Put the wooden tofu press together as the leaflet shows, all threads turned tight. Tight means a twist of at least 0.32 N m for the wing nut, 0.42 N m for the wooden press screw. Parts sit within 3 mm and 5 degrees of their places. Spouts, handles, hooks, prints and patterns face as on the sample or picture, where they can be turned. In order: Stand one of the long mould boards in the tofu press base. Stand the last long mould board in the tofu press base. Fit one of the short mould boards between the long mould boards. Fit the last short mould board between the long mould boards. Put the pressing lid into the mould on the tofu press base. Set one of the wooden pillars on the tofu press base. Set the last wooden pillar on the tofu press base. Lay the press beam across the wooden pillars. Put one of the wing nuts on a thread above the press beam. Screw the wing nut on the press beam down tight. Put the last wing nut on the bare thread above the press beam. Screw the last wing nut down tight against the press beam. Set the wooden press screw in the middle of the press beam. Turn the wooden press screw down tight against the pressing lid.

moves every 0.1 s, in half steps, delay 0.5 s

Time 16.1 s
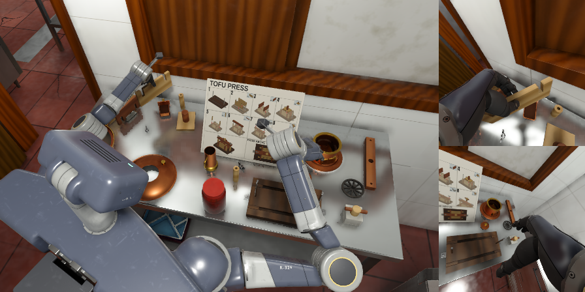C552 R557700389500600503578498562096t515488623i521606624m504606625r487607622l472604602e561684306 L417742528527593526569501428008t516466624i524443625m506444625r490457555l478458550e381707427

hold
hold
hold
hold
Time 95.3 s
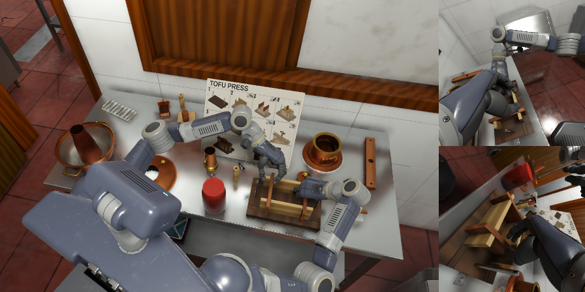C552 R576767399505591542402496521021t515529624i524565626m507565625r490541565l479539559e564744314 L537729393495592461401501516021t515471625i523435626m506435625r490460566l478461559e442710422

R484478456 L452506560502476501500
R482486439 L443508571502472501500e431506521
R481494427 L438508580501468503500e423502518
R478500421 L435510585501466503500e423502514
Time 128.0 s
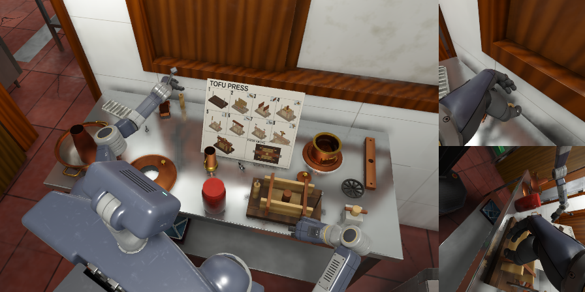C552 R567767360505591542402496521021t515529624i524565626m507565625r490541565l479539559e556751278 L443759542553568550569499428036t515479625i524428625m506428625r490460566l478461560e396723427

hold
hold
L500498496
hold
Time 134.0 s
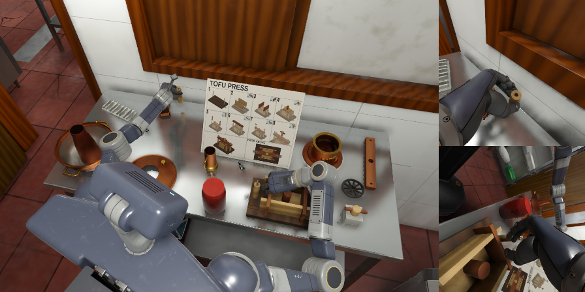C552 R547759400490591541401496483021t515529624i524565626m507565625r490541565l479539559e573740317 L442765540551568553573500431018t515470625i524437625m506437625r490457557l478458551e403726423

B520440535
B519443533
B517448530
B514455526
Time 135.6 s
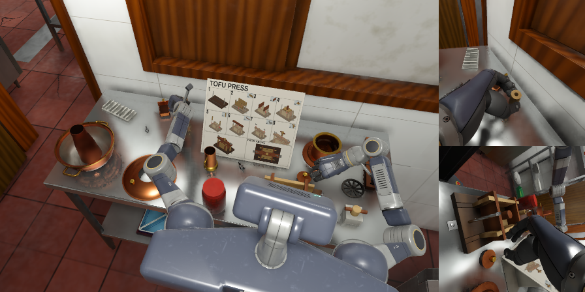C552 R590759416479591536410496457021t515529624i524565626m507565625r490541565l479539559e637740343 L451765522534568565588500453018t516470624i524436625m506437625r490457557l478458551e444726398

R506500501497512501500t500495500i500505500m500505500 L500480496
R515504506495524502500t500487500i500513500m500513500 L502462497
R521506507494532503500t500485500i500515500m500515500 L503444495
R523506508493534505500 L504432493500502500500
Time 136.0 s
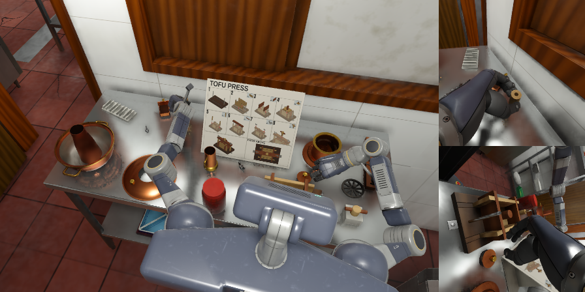C552 R590759416479591536410496457021t515529624i524565626m507565625r490541565l479539559e637740343 L452765522534568565588500453018t516470624i524436625m506437625r490457557l478458551e444726399

R522506510493536505500 L505418491500504500500t500491498m500503499
R522506510494536503500 L508410491500506500500e489458503
R522504510495536504500e505506482 L512406486500508500500e488454500
R524504511494536506500e505504482 L515404481500510500500e488460498
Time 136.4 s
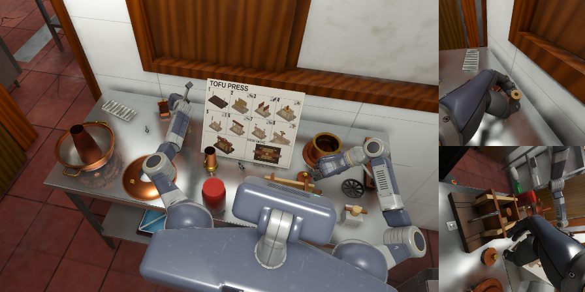C552 R592760417482591536406495466032t515524624i524570626m507570625r490541565l479539559e638740342 L452761522534568565588500453018t516470624i524436625m506437625r490457557l478458551e444725398

R522506510493536505500 L523406476500514500500e487464495
R522508510494536503500 L527410472500518500500e487466495
R522506510494536503500 L535416467500522500500e486472492
R522504510493536505500 L539426460500526500500e483478490
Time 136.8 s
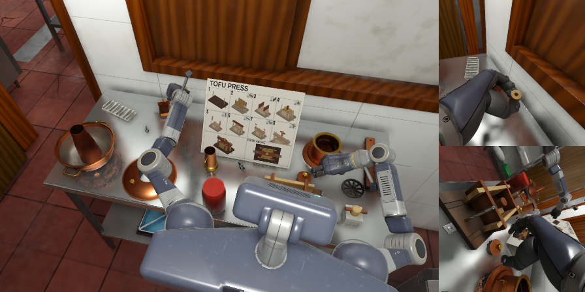C552 R597761420488593535401490492052t515513624i524581626m507581625r490541565l479539559e638743337 L453744521536568564587500451018t516470624i524436625m507437625r490457557l478458551e440718398

R522506510494536506500 L544440456499528502500e484484488
R524506511495536504500e499502493 L547450453499530502500e485490489
R524506511495536504500e499510493 L552464453500532500500e485498489
R524506511494536506500e499510493 L550478452500534500500
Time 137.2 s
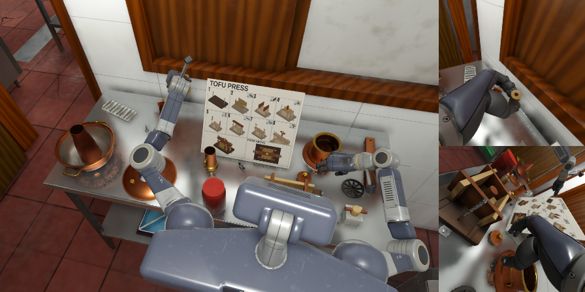C552 R602763422494594532403487520053t515513624i524581626m507581625r490541565l479539559e639745333 L458724517542568560582500442018t516470624i524436625m507437625r490457557l478458551e436710397

R524506511494536506500 L553486452500534500500
R524506511494536506500 L553492452500534500500i499505499
R522506510494536506500 L554500450500534500500
R522506510497536505500 L551506451500532500500
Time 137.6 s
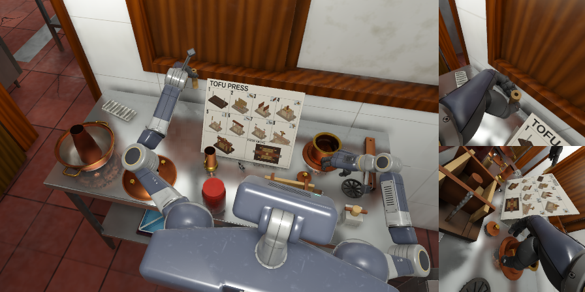C552 R607764425499596528413485547053t515513624i524581626m507581625r490541565l479539559e639746330 L468711507553569550568500427018t516470624i524436625m507437625r490457557l478458551e432706394

R524506511497536505500 L553510452500532500500e496516495
R524506511496536507500 L554512450499534502500e502516501
R524504511496536507500 L554512450499534502500e505520503
R524506511497536505500 L555512451500534500500e509522505
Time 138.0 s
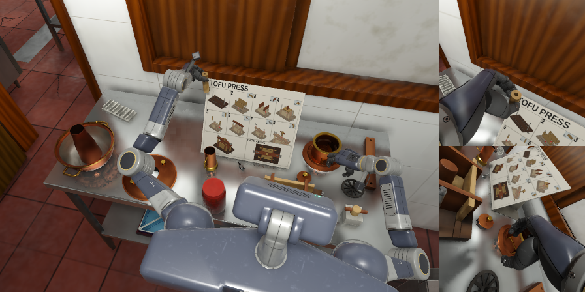C552 R613766428501597523432484572053t515513624i524581626m507581625r490541565l479539559e639748328 L481707495564569533545501411018t516470624i524436625m507437625r490457557l478458551e428709391

R524506511497536505500 L554510453500534500500e510518506
R524506511496536507500 L555512451498534499500
R524506511496536507500 L554512450500534500500
R524506511499536506500 L553512452500532500500
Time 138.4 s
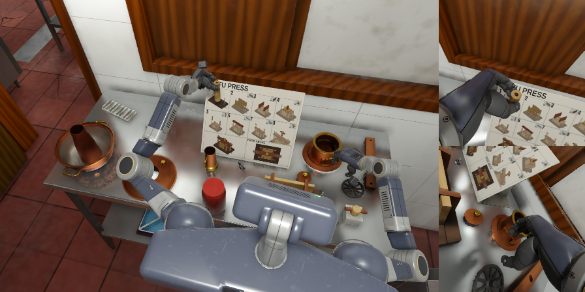C552 R618768431502598520452484586053t515513624i524581626m507581625r490541565l479539559e638749327 L492710486569570518525501403018t516470624i524436626m507437625r490457557l478458551e428712390

R524506511499536506500e497500510 L554512453499532502500
R524504511499536506500e498498512 L555512451499534502500
R524504511499536506500e494500515 L555512451500534500500
R525506509501538507500e491502516 L555512451500534500500
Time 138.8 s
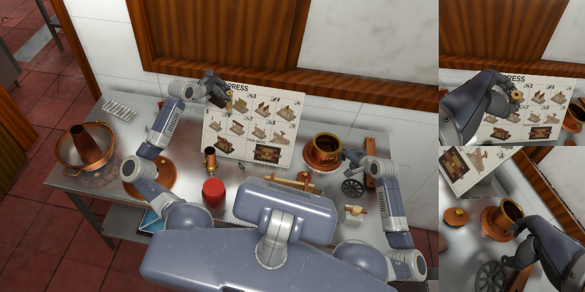C552 R623769434502599516478485596053t515513624i524581626m507581625r490541565l479539559e638750328 L504712475571570500499501400018t516470624i524436626m507437625r490457557l478458551e429717391

R525506509501538507500 L555512451500532500500
R522506510501536507500 L555512451500532500500
R522506510502536505500 L555512451502534501500e531504518
R525506509502536505500 L555512451502534501500e533500519
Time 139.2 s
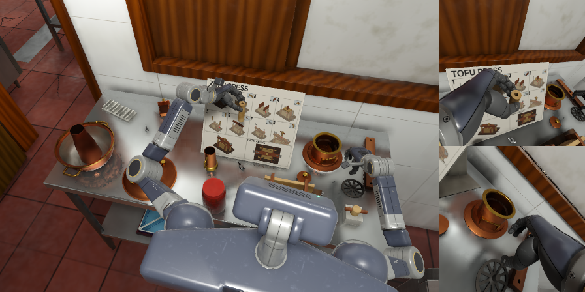C552 R629771437501599514509486599053t515513624i524581626m507581625r490541565l479539559e636750331 L517716463568571480471500404018t516470624i524436626m507437625r490457557l478458551e435721394

R525506509503536506500 L555512451500532500500
R524506511503536506500 L558510450500532500500t499492498i500505499
R522506510503536506500 L558510450500534500500
R523506508506536506500 L556512449500534500500
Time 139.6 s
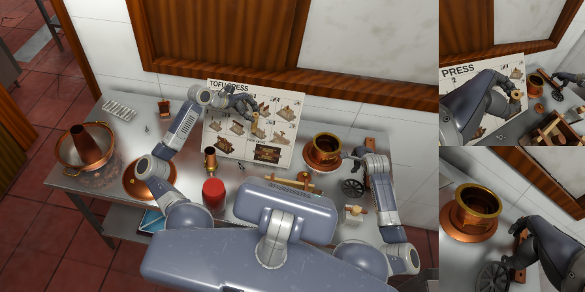C552 R634772439499599514534487593053t515513624i524581626m507581625r490541565l479539559e635751333 L528718453562571466451500413018t516470624i524436626m507437625r490457557l478458551e439723397

R523506508506536506500e490494522 L556514449500532500500e548498516
R523506508506536506500e491492525 L556512449502532501500
R522504510506536506500e490492526 L556510449502532501500
R520506509506536506500e489492528 L556512449500532500500t502491498m499503499
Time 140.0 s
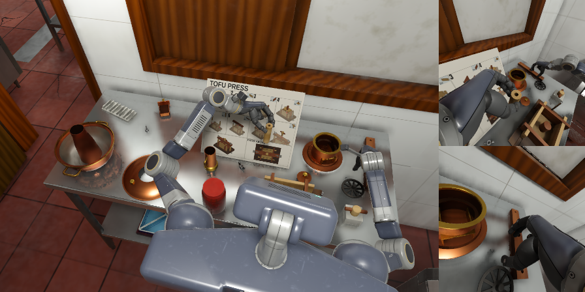C552 R639774442498599516559488580053t515513624i524581626m507581625r490541565l479539559e632751338 L540721442551571452431501428018t515470624i524436626m507437625r490457557l478458551e447724400

R522504510507536504500 L556512449501532498500
R523506508507536504500 L556512449503532499500
R520506509506536506500 L556512449502534501500
R520506509506536506500 L555512448500534500500
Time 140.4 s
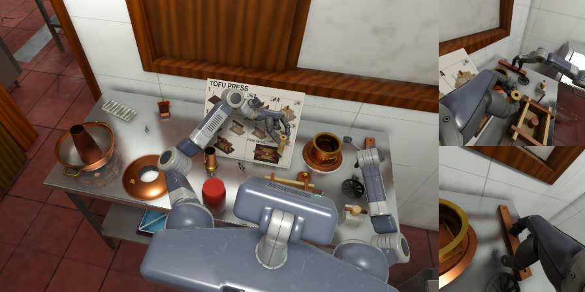C552 R644776445498598520579489560053t515513624i524581626m507581625r490541565l479539559e630751342 L553724431537572441415500448018t514470624i524437626m507437625r490457557l478458551e458724404

R520504509506536506500 L556512447500532500500
R520504509506536506500 L557512448502532501500e578478496
R520504509507536504500 L556512449502532501500
R521506507507536504500 L555512448501532498500
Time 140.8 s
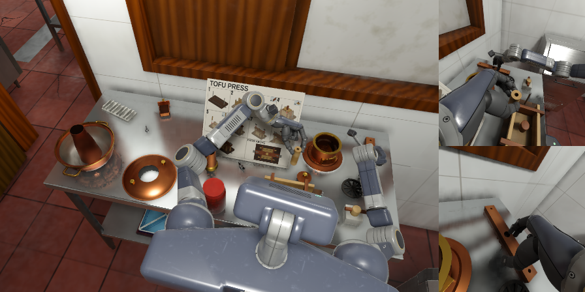C552 R650777447500597525593490536053t515513624i524581626m507581625r490541565l479539559e628749347 L565727420521572434405501470018t515470624i524437626m506437625r490457557l478458551e471724407

R520508509506536506500 L552514449501530498500t501490497i499506498
R520510509506534506500 L544518456502526501500t501489497m500504499
R515516506505526503500 L528522470502518501500t501488497r500499499
R508520502503518502500 L512522484
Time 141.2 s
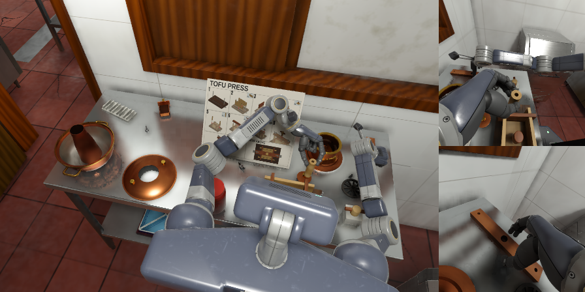C552 R655779451503595529600495506053t515513624i524581626m507581625r490541565l479539559e623745356 L579731408501573431400500499018t515470624i524437626m506437625r490457557l478458551e492719406

R500512500 L499514493500502500500
Li498507498m500505498
R498498496 L497498498
hold
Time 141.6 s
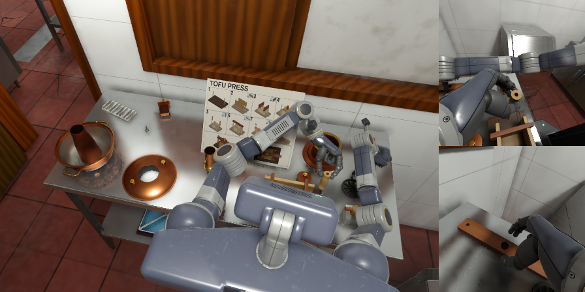C552 R660781453507594532598499482053t515513624i524581626m507581625r490541565l479539559e619740363 L589734399487573433402500518018t515470624i524437625m506437625r490457557l478458551e505717402

hold
hold
hold
R495496497 L494500499
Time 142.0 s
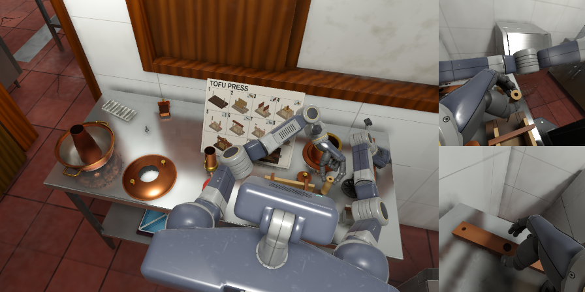C552 R661784454509594533597500474053t515513624i524581626m507581625r490541565l479539559e617738365 L590737398485573433403500522017t515469624i524437625m506437625r490457556l478458551e509718401

hold
hold
hold
L496502500498500499500
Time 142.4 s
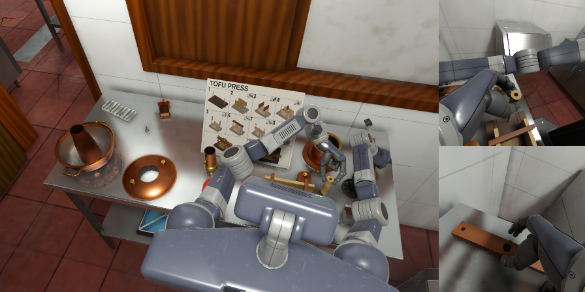C552 R661785454509594533597500474053t515513624i524581626m507581625r490541565l479539559e617739365 L591737398485573433402500522017t515469624i523437625m506437625r490457556l478458551e509718401

L495506502496500500500
L496508500
L497508498
L498508496
L496508495
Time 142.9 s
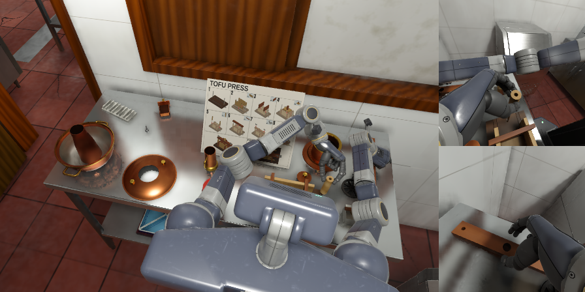C552 R661784454509594533597500474053t515513624i524581626m507581625r490541565l479539559e617739365 L590737398485573433402500522017t515469624i523437625m506437625r490457556l478458551e509718401

L495508497
L497508498
L497504498
hold
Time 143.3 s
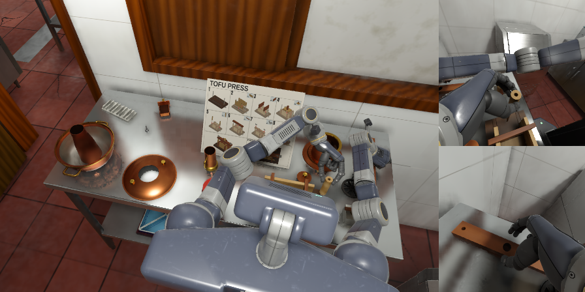C552 R661784454509594533597500474053t515513624i524581626m507581625r490541565l479539559e617739365 L590739398485572432402500522017t515469624i523437625m506437625r490457556l478458551e509719400

hold
hold
L497500498
L497506498
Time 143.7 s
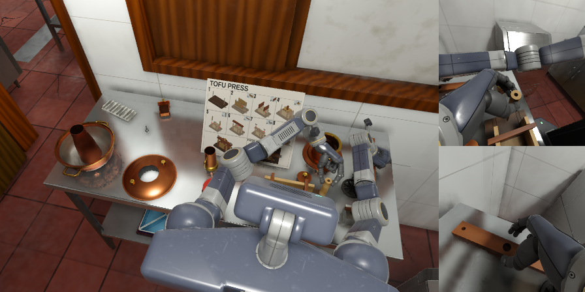C552 R661784454509594533597500474053t515513624i524581626m507581625r490541565l479539559e617739365 L590741398485571432402500522017t515469624i523437625m506437625r490457556l478458551e509720400

L496512495
L496524495
L497532498498500499500
L497542498
L497546498500500500500e505512496
L497550498e505510496
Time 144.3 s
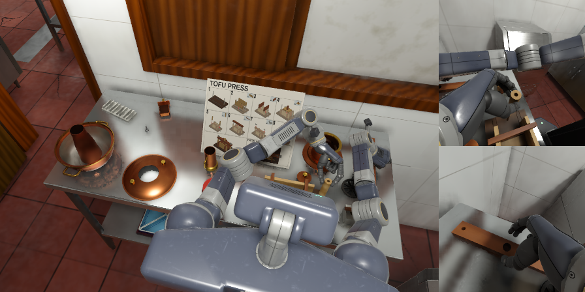C552 R661784454509594533597500474053t515513624i524581626m507581625r490541565l479539559e617739365 L590742398485572432402500522017t515469624i523437625m506437625r490457556l478458551e509720400

L497548498
L498550496
L498548496
L495544497
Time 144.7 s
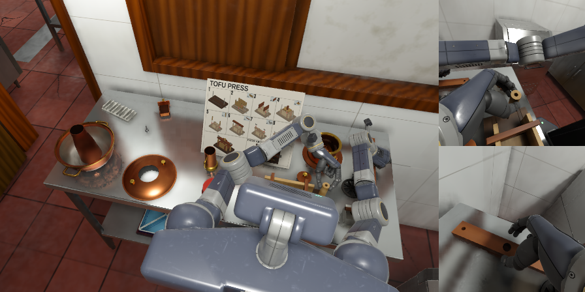C552 R661784454509594533597500474053t515513624i524581626m507581625r490541565l479539559e617739365 L590751398485571431402501522017t515469624i523437625m506437625r490457556l478458551e509724399

L495538497
L497528498
L498518496
L498508496
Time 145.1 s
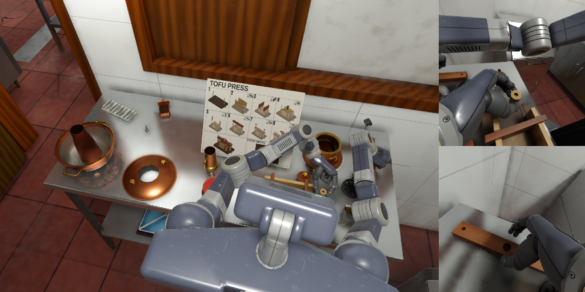C552 R661784454509594533597500474053t515513624i524581626m507581625r490541565l479539559e617739365 L590762398485571431403500522017t515469624i523437625m506437625r490457556l478458551e509727398

hold
hold
Lt501491498i500505499m500503499
Lt500497500i500502500m500501500
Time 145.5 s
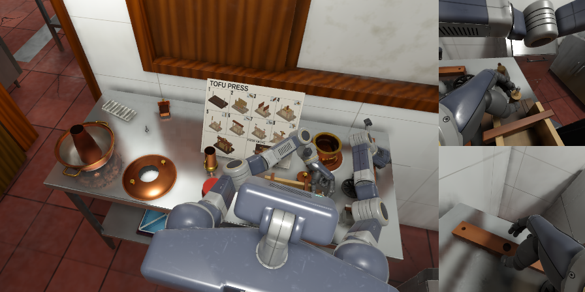C552 R661784454509594533597500474053t515513624i524581626m507581625r490541565l479539559e617739365 L590769398485571431402500522017t515469624i523437625m506437625r490457556l478458551e510731396

Lt500501500i500499500m500499500
Lt500502500i499498500m500498500
Lt500503500i499497500m500496500
Lt500504500i500496500m500495500
Lt500507500i500493500m500493500r500502503l500500503
Lm500494500r500501503l500501503
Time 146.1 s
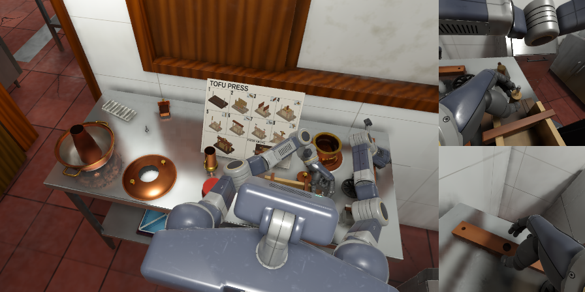C552 R661784454509594533597500474053t515513624i524581626m507581625r490541565l479539559e617739365 L590770398485571431402500522019t516470625i524436626m506437625r490457556l478458551e511731396

Lt499504500r500502506l501502506
Lr500501503
Lr500500502l500500503
Lr500500502l500500502
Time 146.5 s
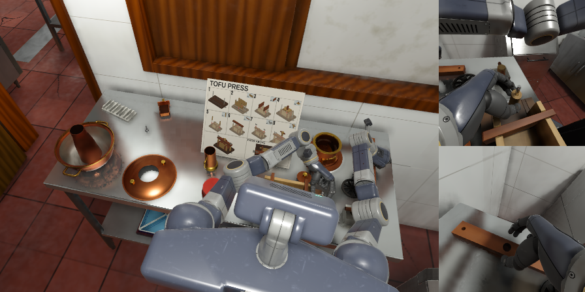C552 R661784454509594533597500474053t515513624i524581626m507581625r490541565l479539559e617739365 L590770398485571431402500522027t516474625i523432626m506432625r490457556l478458551e511731396

hold
Lr500500502
L495496497r500500502l500500501
L495486497
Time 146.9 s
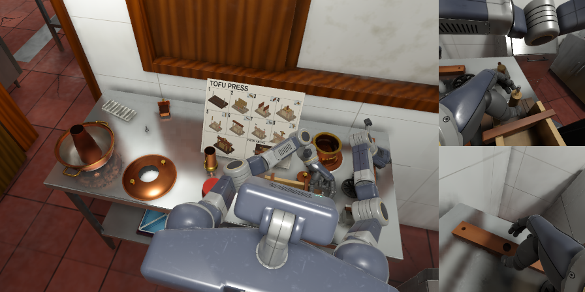C552 R661784454509594533597500474053t515513624i524581626m507581625r490541565l479539559e617739365 L590770398485571431402500522037t515479625i523427626m506427625r490459562l479460557e511731396

L497476498
L498470496r500501501
L498470496
L495480497
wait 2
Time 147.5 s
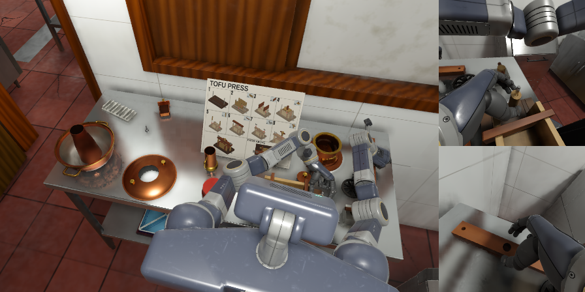C552 R661784454509594533597500474053t515513624i524581626m507581625r490541565l479539559e617739365 L590769398485571431402500522037t515479625i523427626m506427625r490459565l478460559e510731396

hold
R497504498
R496512500
R496520500
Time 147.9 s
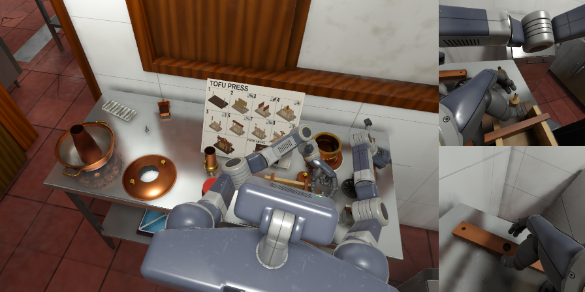C552 R661784454509594533597500474053t515513624i524581626m507581625r490541565l479539559e617739365 L590764398485571432402500522037t515479625i523427626m506427625r490460566l478460559e509729397

R497522498
R497520498
R497514498
hold
hold
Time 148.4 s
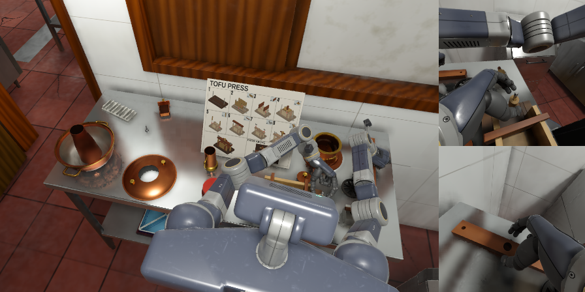C552 R661786454509594533597500474053t515513624i524581626m507581625r490541565l479539559e616739366 L590764398485571431402500522037t515479625i523427626m506427625r490460566l478460559e509729397

hold
R498498496t500506500i500495500m500495500
hold
Rt500506500i500495500m500495500
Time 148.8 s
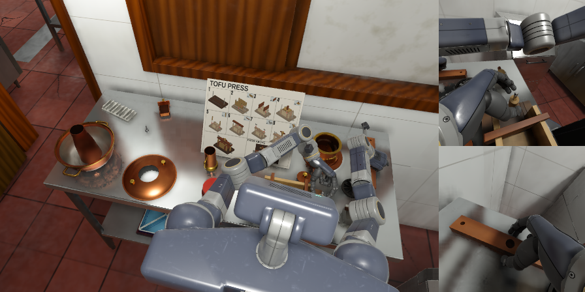C552 R661791454509594533597500474053t515513624i524581626m507581625r490541565l479539559e615739366 L590764398485571431402500522037t515479625i523427626m506427625r490460566l478460559e509729397

Rt500504500i500494500m500495500
Rt500504500i500494500m500495500
Ri500494500m500495500
Rt500499500i500499499m500495500
Rt500502500i500497499m499500500
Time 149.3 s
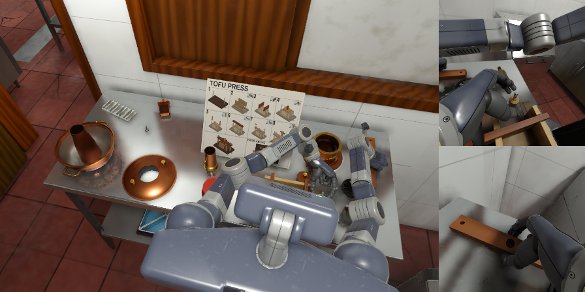C552 R661791454509594533597500474044t515518624i524576626m507577625r490541565l479539559e615739366 L590764398485571431402500522037t515479625i523427626m506427625r490460566l478460559e509729397

Rt501508499i499495499m499499499r500500499l500500499
Rt501514498i499494499m499497499r500500497l500500497
Rt501514497i499493499m500495499
Rt501514497i499492498m500494498r500500497l501500497
Rr500500497
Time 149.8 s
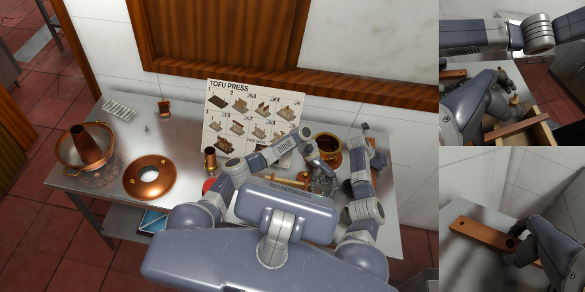C552 R661791454509594533597500474037t515519624i524571625m507571625r490541565l479539559e615739366 L590764398485571431402500522037t515479625i523427626m506427625r490460566l478460559e509729397

Rl501501498
Rr500500497l500500498
R498490496 L498492496
R498476496500498500500r500501497l500500498 L498482496
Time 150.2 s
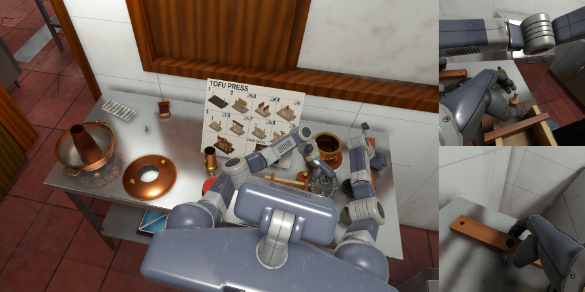C552 R661791454509594533597500474035t515521624i524571626m506571625r490541563l479539557e615739366 L590764398485571431402500522037t515479625i523427626m506427625r490460566l478460559e509729397

R497452498501492498500 L497462498
R498428496501482498500e530496483 L495440497
R498412496500474500500r499501499l500501499e537490480 L496426495
R499408497500472500500e533484482 L498422496e504458509
R499422497500474500500 L498434496
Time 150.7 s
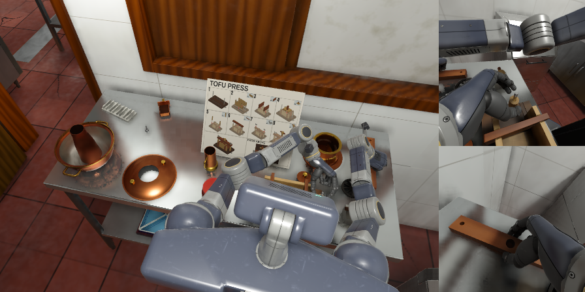C552 R661790454508594533597500474034t514521624i523570625m506571625r490540559l479540554e615739366 L590763398485571431402500522037t515479625i523427626m506427625r490460566l478460559e509729397

R499446497500482500500m500495499r500501499l500501499 L497454498
R498468499500490500500 L495476497
L495490497
hold
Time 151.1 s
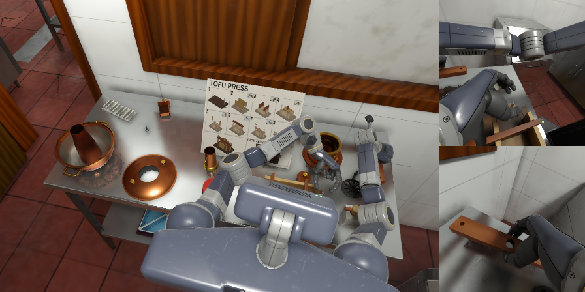C552 R661772454503594534600500491034t514521624i523570625m506571625r490542557l478541552e623738361 L590748398485571432402500522037t515479625i523427626m506427625r490460566l478460559e508723400

L497498498
hold
hold
B499503498
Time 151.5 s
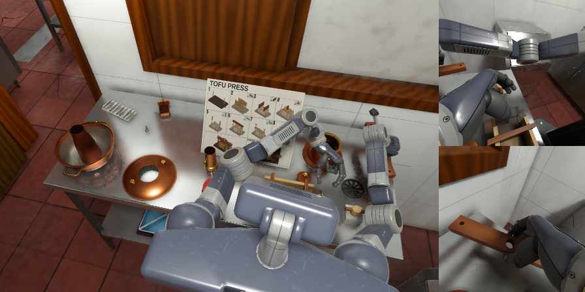C552 R661765454500594534600500501034t514521624i523570625m506571625r490543556l478542551e625737360 L590741398485571431402500522037t515479625i523427626m506427625r490460566l478460559e509720400

B496511492
B493524483
B490536474
B487546467
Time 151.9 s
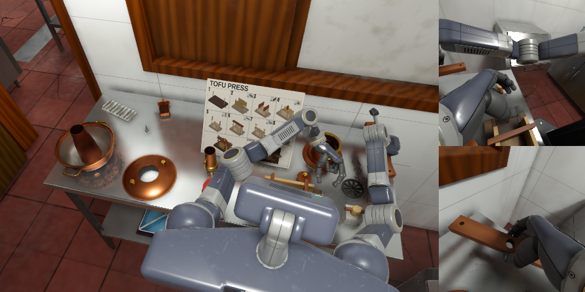C552 R661765454500594534600500501034t514521624i523570625m506571625r490543556l478542551e625737360 L590741398485571431402500522037t515479625i523427626m506427625r490460566l478460559e509720400

B484553462
B483558458
B483560456
B484560457
